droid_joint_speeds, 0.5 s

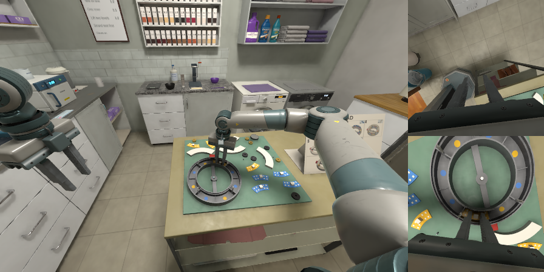R joints 89 42 -100 100 -92 80 -85, 614 -239 874, 0 0 -100, 59 81 0, 24. L joints 115 55 -96 124 -70 94 -41, 471 273 1091, 0 0 -100, 94 -34 0, 44. Torso joints 688. Base. Camera 140 -22 1428, 78 -21 -60, -26 -97 0

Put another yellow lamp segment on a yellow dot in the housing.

[0.17, -0.15, 0.04, -0.23, 0.18, 0.13, -0.15, 0.81, 0.00, 0.00, 0.00, -0.01, 0.00, 0.00, -0.01, 0.66, -0.003, 0.000, 0.000, 0.000]
